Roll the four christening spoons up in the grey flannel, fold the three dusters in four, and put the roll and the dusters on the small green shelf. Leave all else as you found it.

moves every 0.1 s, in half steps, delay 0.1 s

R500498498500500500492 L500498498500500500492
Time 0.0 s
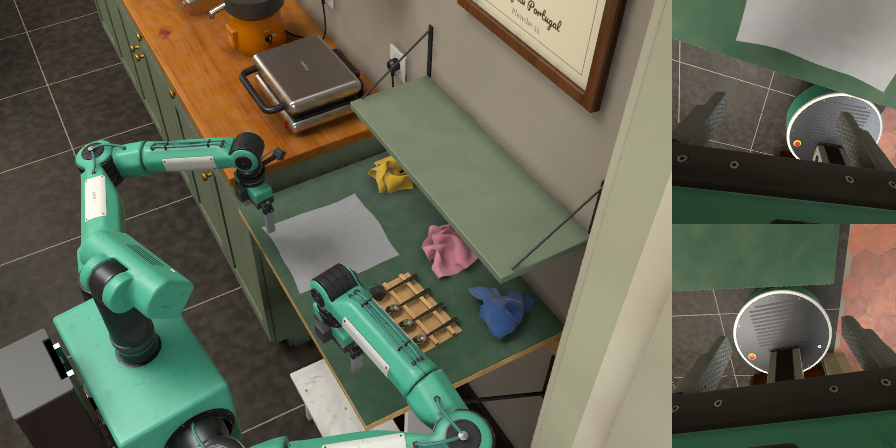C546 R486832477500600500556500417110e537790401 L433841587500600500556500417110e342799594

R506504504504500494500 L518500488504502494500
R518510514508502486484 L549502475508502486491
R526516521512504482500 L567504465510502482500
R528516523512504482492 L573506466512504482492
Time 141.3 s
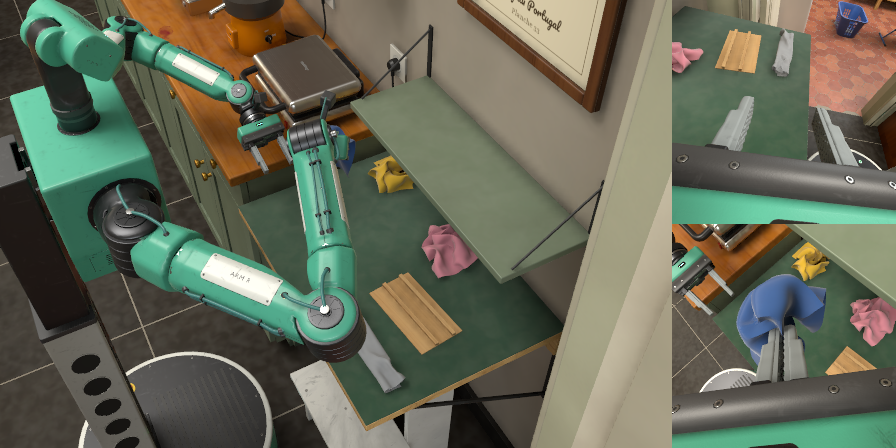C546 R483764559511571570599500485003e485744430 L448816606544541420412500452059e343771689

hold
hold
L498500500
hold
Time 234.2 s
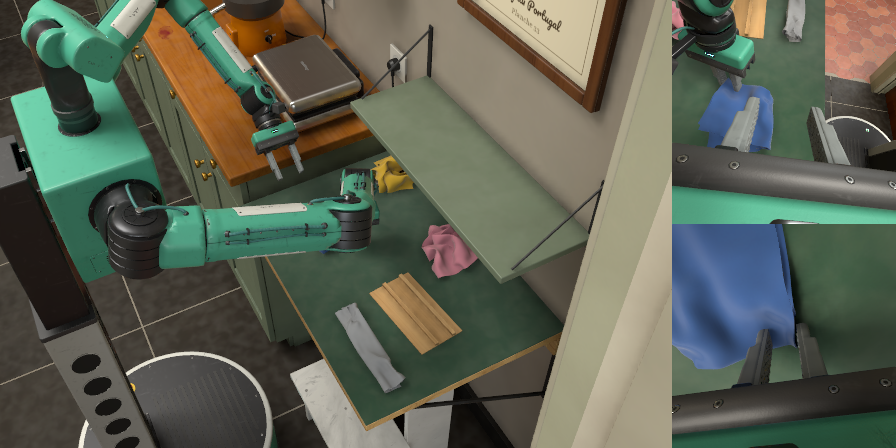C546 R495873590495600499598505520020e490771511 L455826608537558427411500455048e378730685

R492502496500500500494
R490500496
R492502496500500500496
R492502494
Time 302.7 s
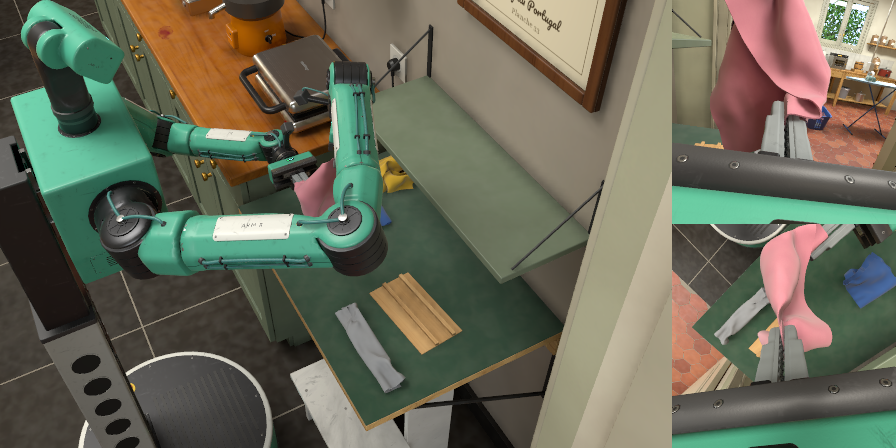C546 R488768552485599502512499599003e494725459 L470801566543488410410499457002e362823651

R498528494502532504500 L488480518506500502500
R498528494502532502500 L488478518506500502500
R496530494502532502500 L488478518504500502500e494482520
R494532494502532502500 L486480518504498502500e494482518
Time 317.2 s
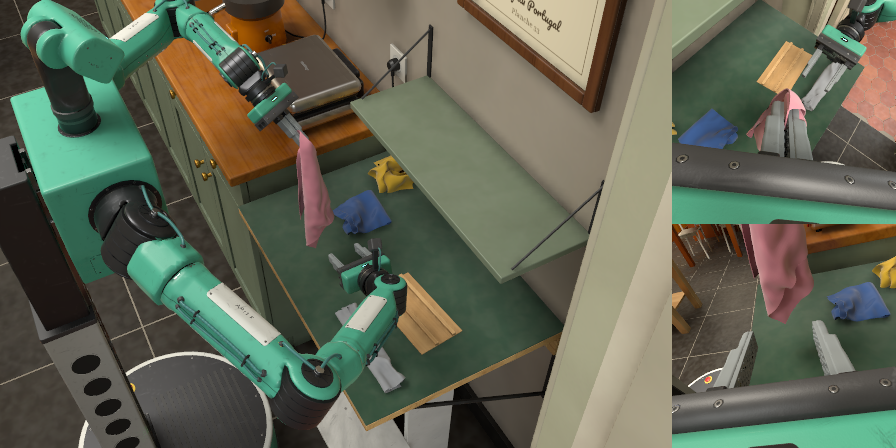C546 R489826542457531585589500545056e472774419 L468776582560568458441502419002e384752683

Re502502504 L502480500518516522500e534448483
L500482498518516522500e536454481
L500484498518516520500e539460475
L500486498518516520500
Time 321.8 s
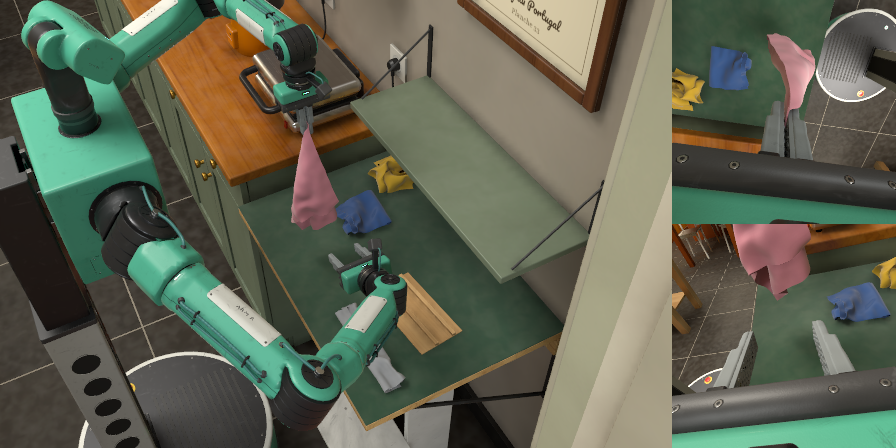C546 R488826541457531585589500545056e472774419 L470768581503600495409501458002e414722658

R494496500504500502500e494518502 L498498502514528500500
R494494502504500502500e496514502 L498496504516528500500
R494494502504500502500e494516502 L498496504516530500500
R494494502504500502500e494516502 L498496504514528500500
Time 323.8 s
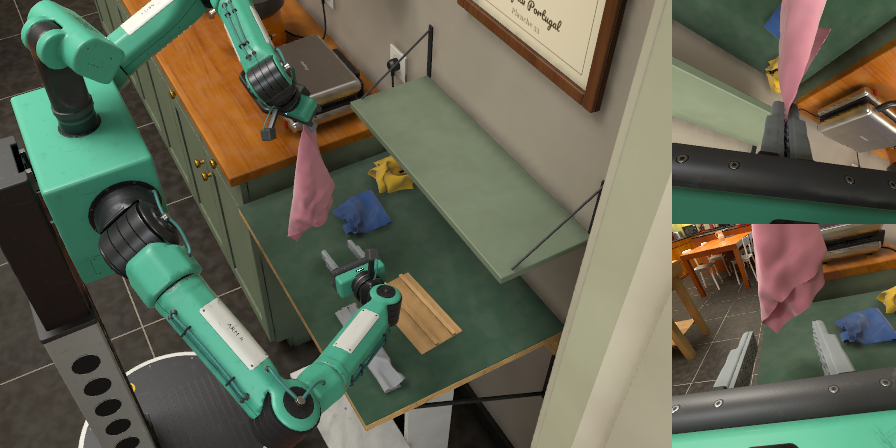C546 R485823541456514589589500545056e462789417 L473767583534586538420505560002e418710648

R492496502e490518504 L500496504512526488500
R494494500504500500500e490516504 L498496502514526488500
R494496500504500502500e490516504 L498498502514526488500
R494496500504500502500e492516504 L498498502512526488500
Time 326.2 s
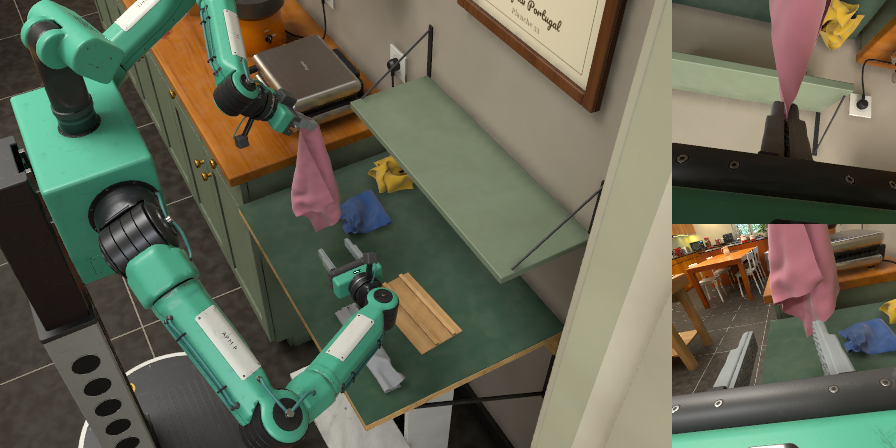C546 R483821542455507589589500545056e457796418 L474766584567567533455500590002e412706652

hold
hold
hold
hold
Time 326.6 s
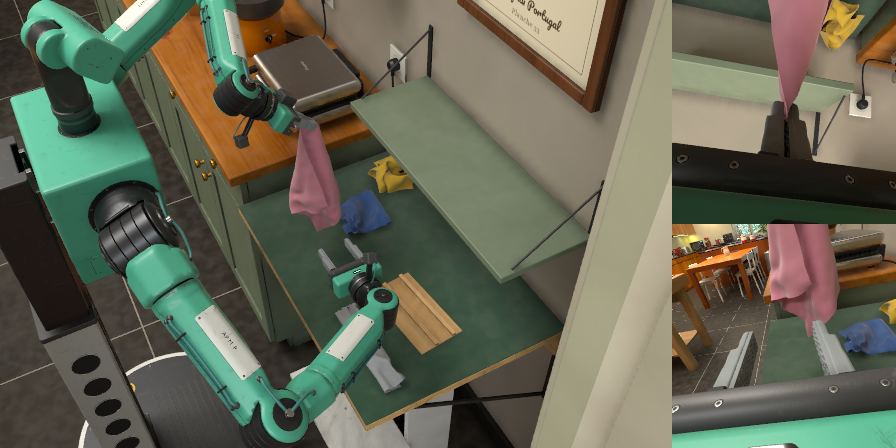C546 R483821542455507589589500545056e457796418 L474766584567567533455500590002e412706652

hold
hold
hold
hold
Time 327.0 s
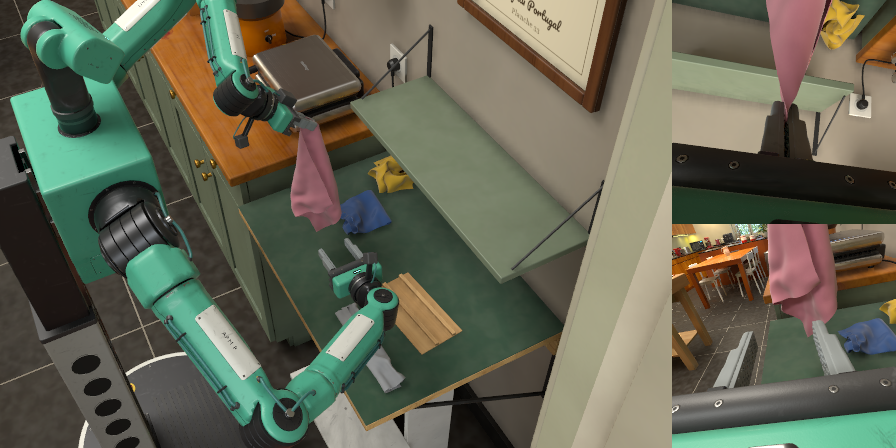C546 R483821542455507589589500545056e457796418 L474766584567567533455500590002e412706652

hold
hold
hold
hold
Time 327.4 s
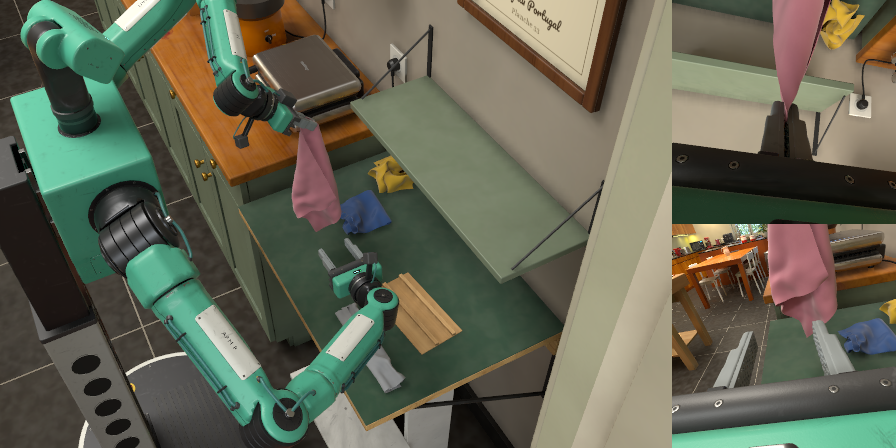C546 R483821542455507589589500545056e457796418 L474766584567567533455500590002e412706652

hold
hold
hold
hold
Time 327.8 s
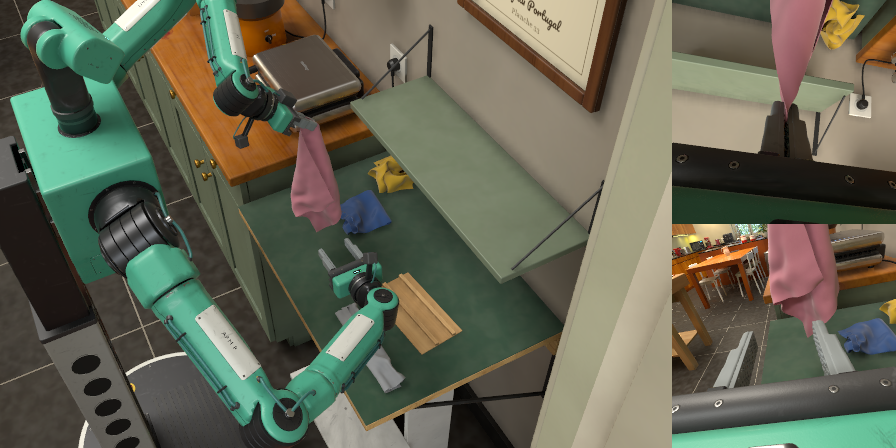C546 R483821542455507589589500545056e457796418 L474766584567567533455500590002e412706652

hold
hold
hold
hold
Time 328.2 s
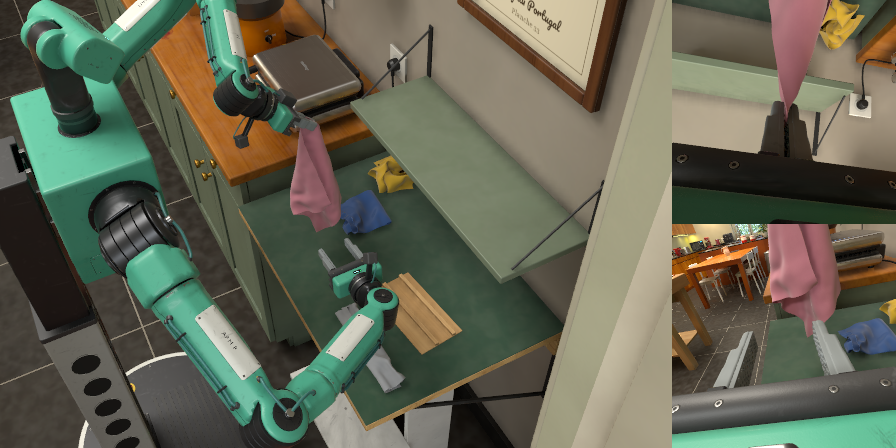C546 R483821542455507589589500545056e457796418 L474766584567567533455500590002e412706652

hold
hold
hold
hold
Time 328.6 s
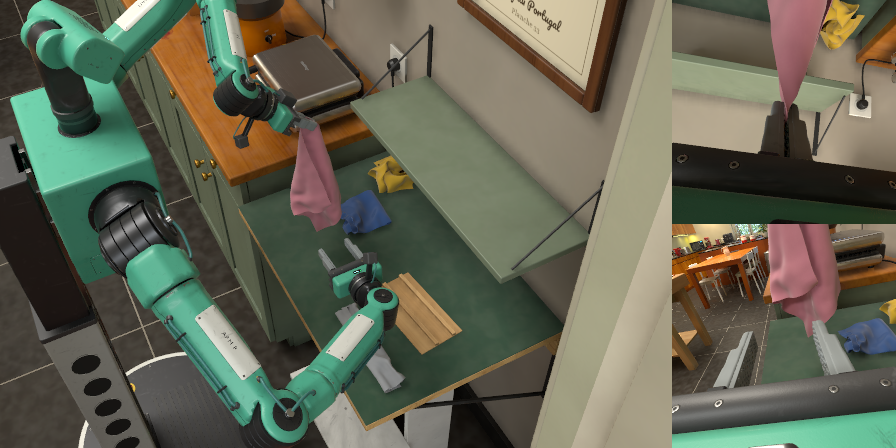C546 R483821542455507589589500545056e457796418 L474766584567567533455500590002e412706652

hold
hold
hold
hold
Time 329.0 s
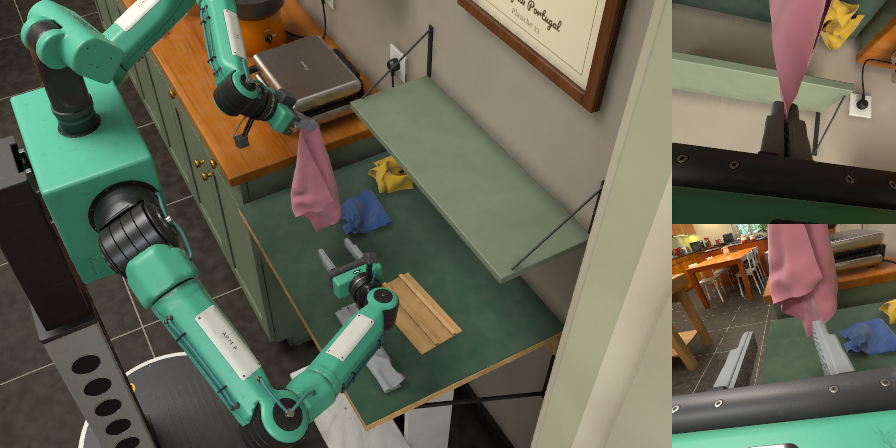C546 R483821542455507589589500545056e457796418 L474766584567567533455500590002e412706652

hold
hold
hold
R478496506502514500497e474510485
R458496509502526500500e447516467
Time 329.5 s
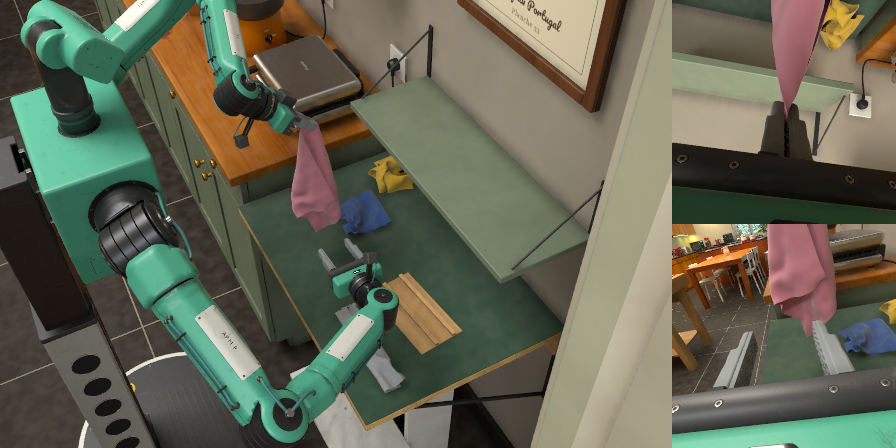C546 R483821542455507589589500545056e457796418 L474766584567567533455500590002e412706652

R450496509502532500500e435518465
R452494509502532500500e435520471
R456494513502532500500e434526479
R458494517502532502500e434530485
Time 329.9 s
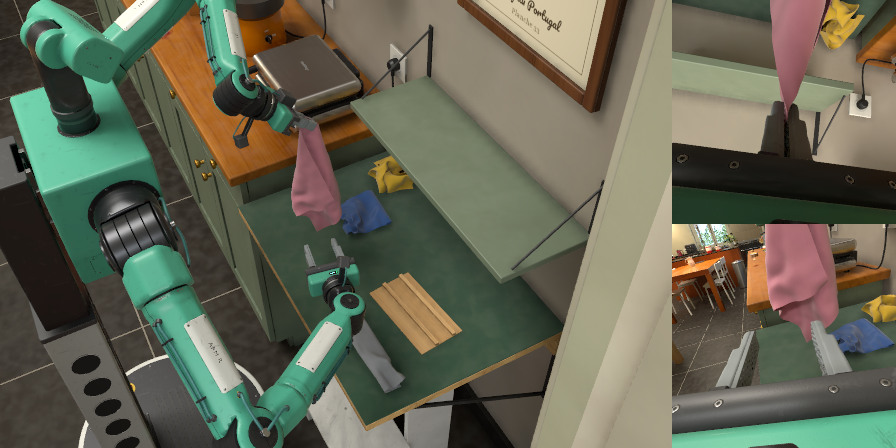C546 R474821543475506597597500525053e444800410 L474766584567567533455500590002e412706652

R460496517502532502497e442524489
R462496519502530500500e450522495
R466496521502530500500e456524501
R467496523502532500500e460528507
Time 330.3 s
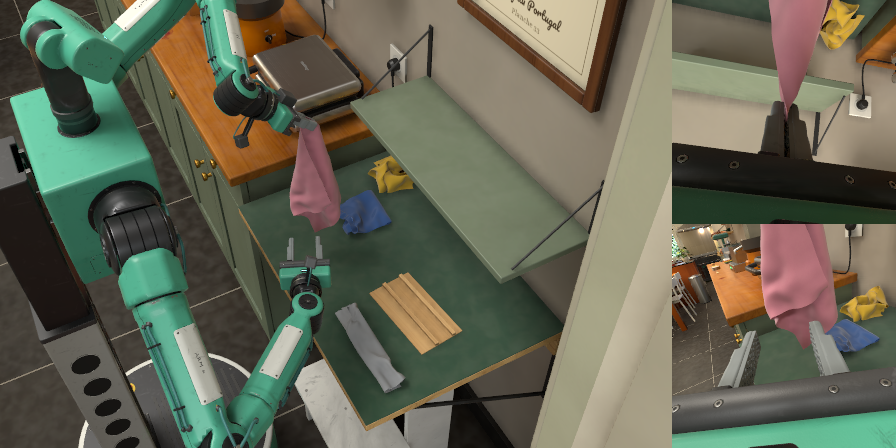C546 R465820547499505600600500501050e431805408 L474766584567567533455500590002e412706653

R467496527502530500500e464532513
R469496529502530498500
R469496531502532498497
R469496531502530500500e459550537
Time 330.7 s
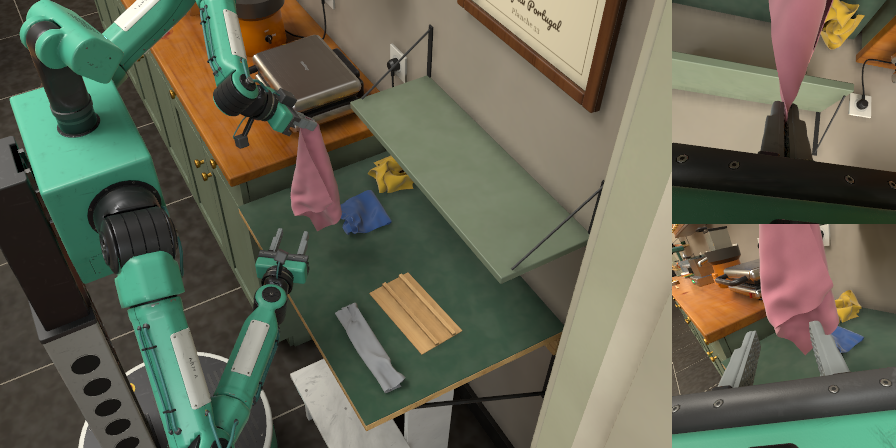C546 R459820553522503597597500478050e422812410 L474766584567567533455500590002e412706652

R469496531502530500500e447556547
R469498533500532500500e437558557
R471496535502530498500e427558564
R473498535502530498500e414556572
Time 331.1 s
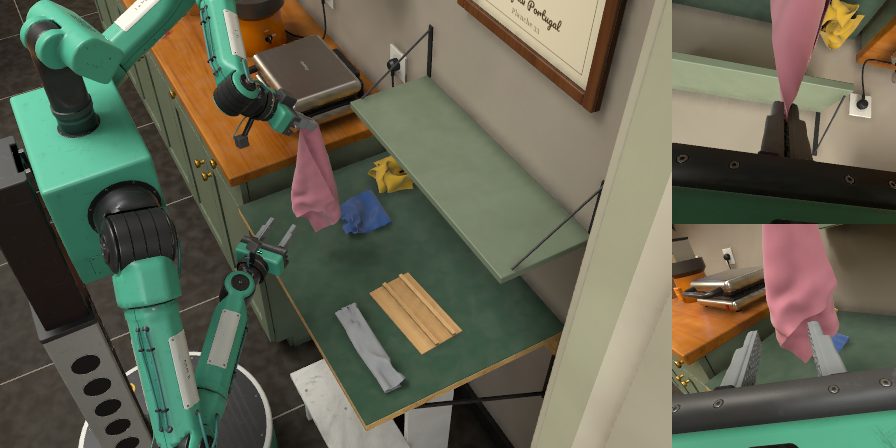C546 R453820560545502589589500455047e410823420 L474766584567567533455500590002e412706652

R477498536500530500500e408550580
R477496536500532500497e402542586
R481496536502532500500e406534590
R485498538502530500496e410526594
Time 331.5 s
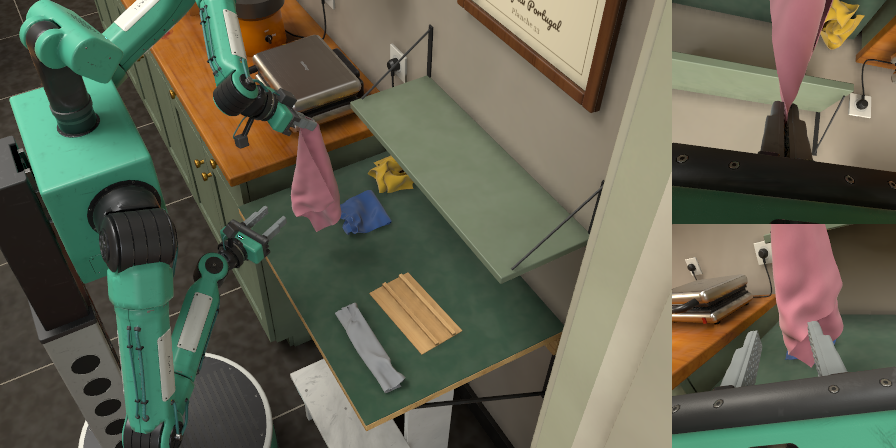C546 R448819568564500577577500436046e390834437 L474766585567567533455500590002e412706652

R491498538500530500500
R495496540500532500500
R497498542500530500500
R499498540498528500500
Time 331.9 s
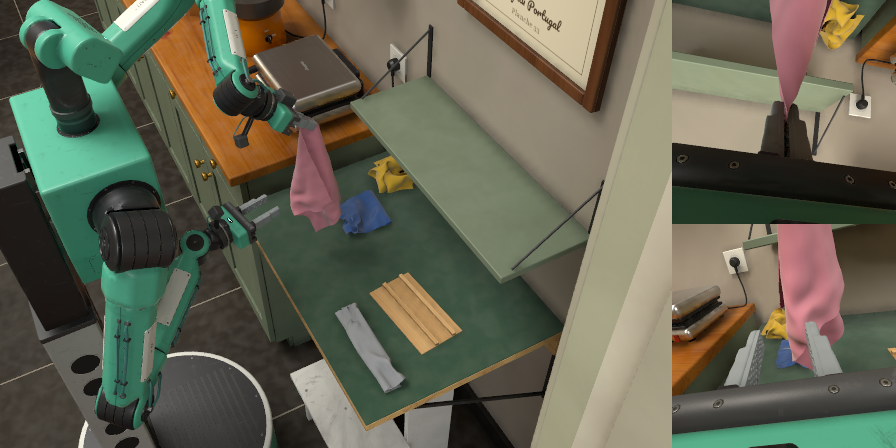C546 R446819576581500559559500419042e372839458 L474766585567567533455500590002e412706652

R499496524500518500500
hold
hold
R500500496
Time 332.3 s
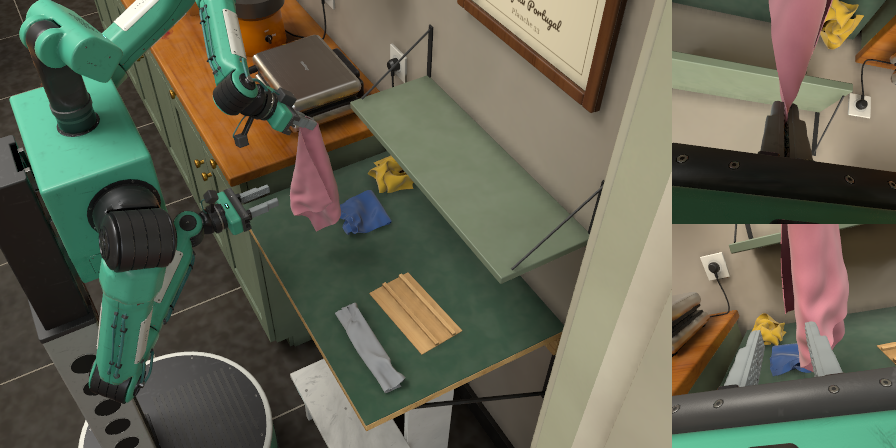C546 R446819582588500548548500412042e366839471 L474766585567567533455501590002e412706652

hold
hold
hold
R500500498
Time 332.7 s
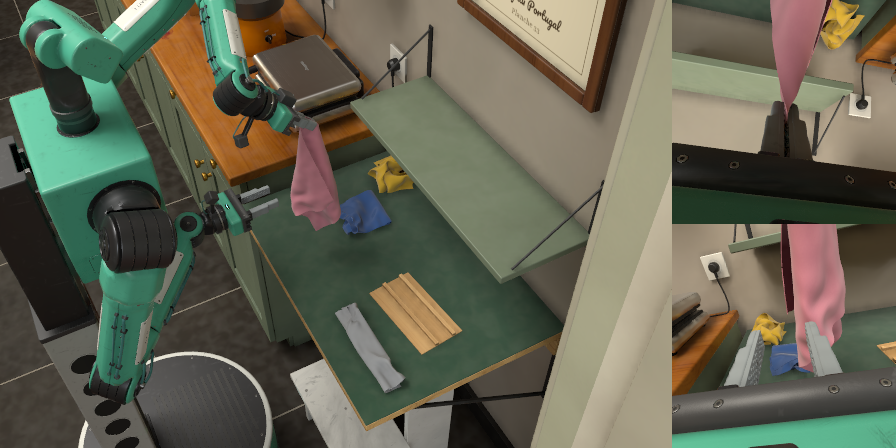C546 R446819582588500548548500412042e366839471 L474766585567567533455500590002e412706652

hold
hold
R498498498
hold
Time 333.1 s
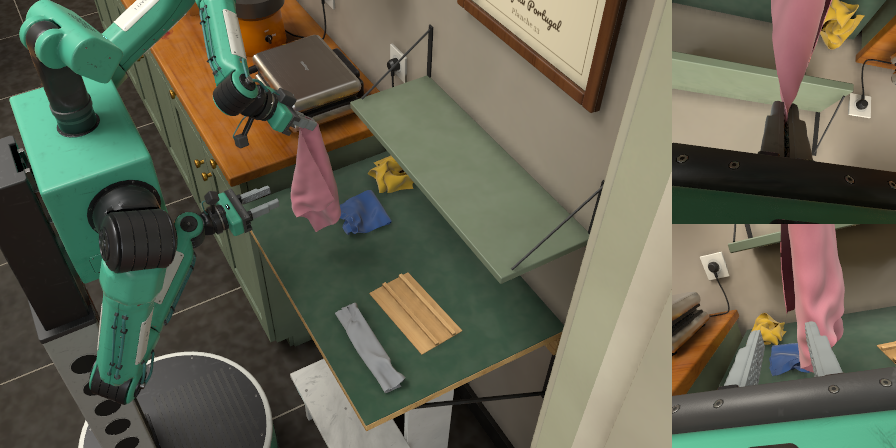C546 R446819582588500548548500412042e367839471 L474766585567567533455500590002e412706652

hold
hold
hold
hold
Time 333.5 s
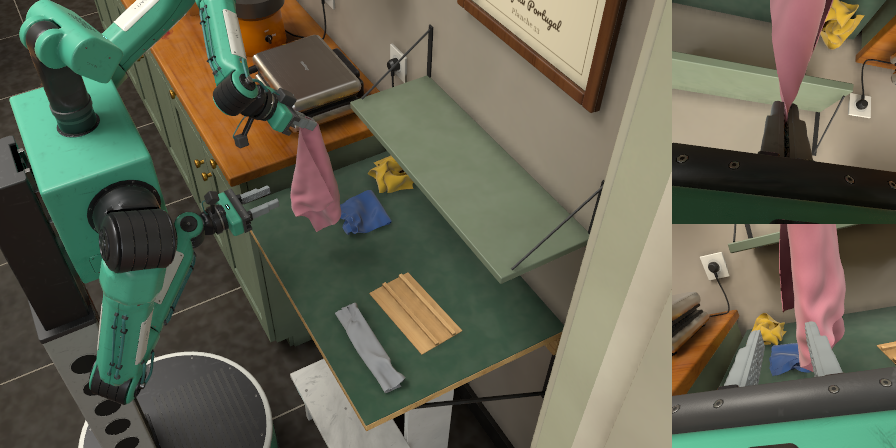C546 R446819582588500548548500412042e366839471 L474766585567567533455500590002e412706652

hold
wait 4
R504496510498508504496
R508492520498514506500
R506492516498510504500e507504538
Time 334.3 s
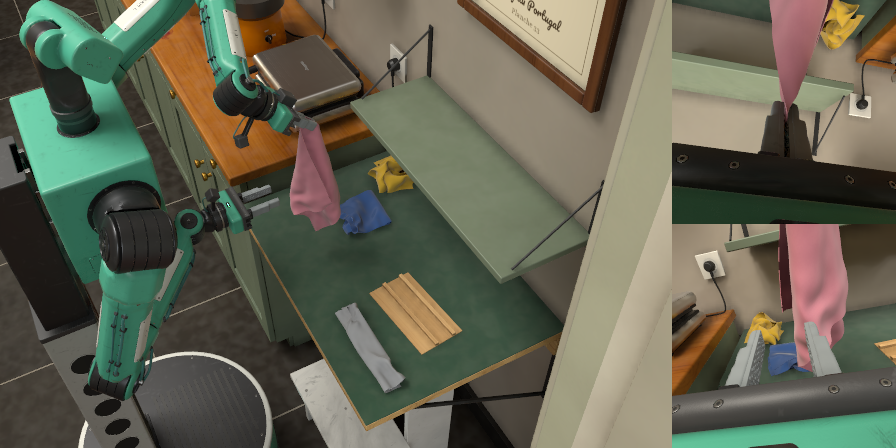C546 R447819583590502544544500410038e365839473 L474766584567567533455500590002e412706652

R500498506e540512505
R500498498500500500497e552516491
R504496504500506502500e532510513
R510494514500514506500e503500546
